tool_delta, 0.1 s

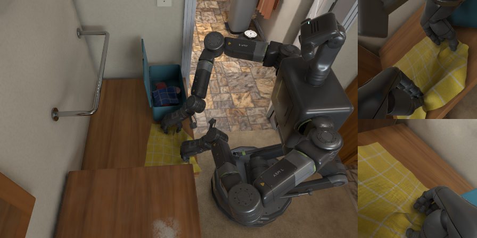R -1 1006 678, -1 100 1, -100 -1 -6, 41, tips 15 19 124, 21 75 126, 4 75 125, -13 75 122, -28 77 109. L 80 996 538, 0 100 0, 99 0 -13, 0, tips 15 -44 124, 19 -56 127, 4 -50 126, -13 -47 122, -28 -49 109. Base. Camera 1021, 3 80 60, 100 -3 0

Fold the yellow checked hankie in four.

R499499503501499500491t500504500i500494500m500496500r500496500l500497500 L500500500500500500500t503474488i501521492m501509496r500500500l500500500 B500500500
